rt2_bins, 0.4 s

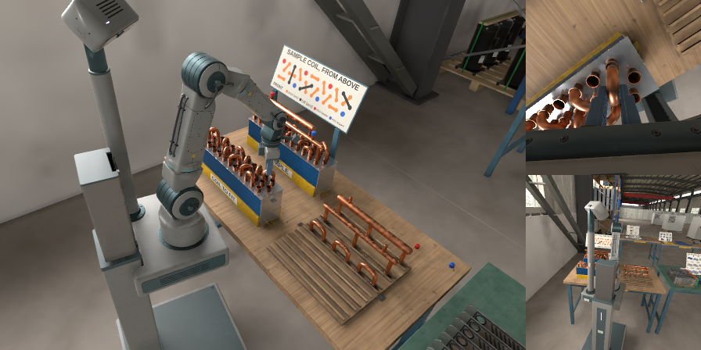R 420 94 212, -1 -1 -100, -33 -95 1, 15. Base. Camera -142 -850 1097, 38 67 -64, 89 -45 6

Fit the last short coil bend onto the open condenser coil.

0 127 128 117 128 128 130 255 128 128 128
